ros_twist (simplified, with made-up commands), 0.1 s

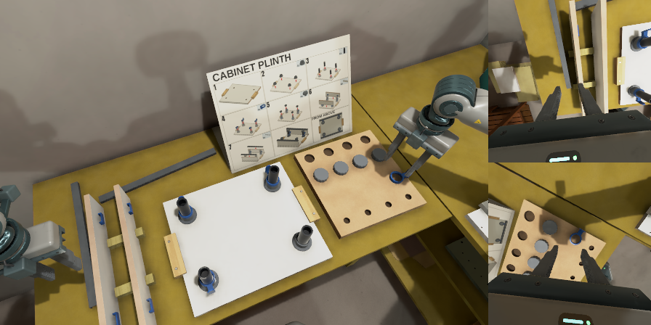R 501 -451 108, 0 1 -100, -95 -31 0, 58. L 531 422 169, 0 0 -100, 0 -100 0, 44. Base. Camera 245 114 817, 50 -19 -84, -37 -93 -1

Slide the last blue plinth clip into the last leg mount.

right_twist: {linear: {x: -0.008, y: -0.021, z: -0.053}, angular: {x: 0.03, y: 0.01, z: -0.03}}
right_gripper: {position: 0.058}
left_twist: {linear: {x: 0.000, y: 0.000, z: 0.000}, angular: {x: 0.00, y: 0.00, z: 0.00}}
left_gripper: {position: 0.044}
cmd_vel: {linear: {x: 0.000, y: 0.000}, angular: {z: 0.00}}
